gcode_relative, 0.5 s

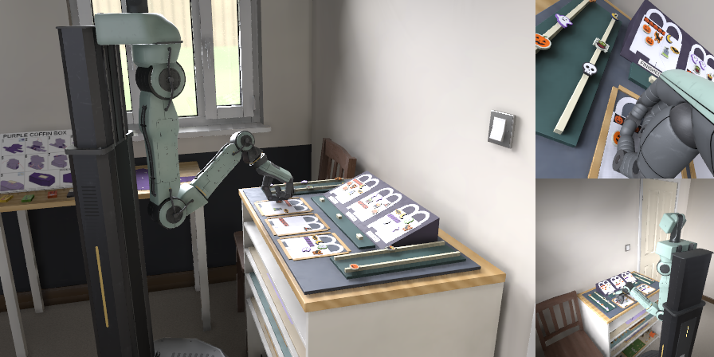R 412 217 14, 1 0 -100, 99 11 1, 0, tips 22 47 129, 25 63 130, 8 53 87, -13 48 78. Base. Camera 495 -1429 619, -7 95 -30, 100 7 -2

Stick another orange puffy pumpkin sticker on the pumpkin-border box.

G91 G1 X12.1 Y69.5 Z33.5 A0.1 B-0.7 C0.6 S16.5
M100 (thumb) 0.4 -17.1 2.0
M100 (index) -2.3 19.6 1.0
M100 (middle) 0.1 0.1 2.6
M100 (ring) 0.0 0.0 2.4
